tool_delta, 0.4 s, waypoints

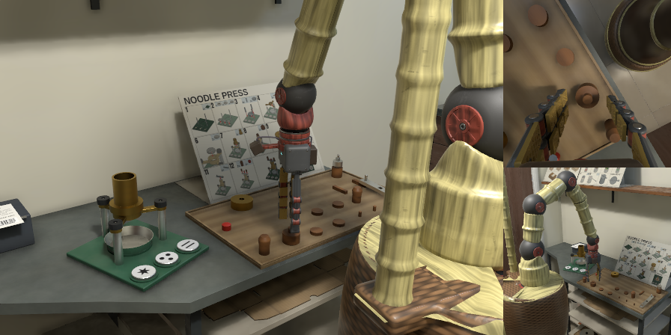R 94 503 1018, 1 100 0, 12 0 -99, 59. Base. Camera 1372, 0 35 94, 100 -1 0

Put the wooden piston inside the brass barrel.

R501501514501500500477 B500500500
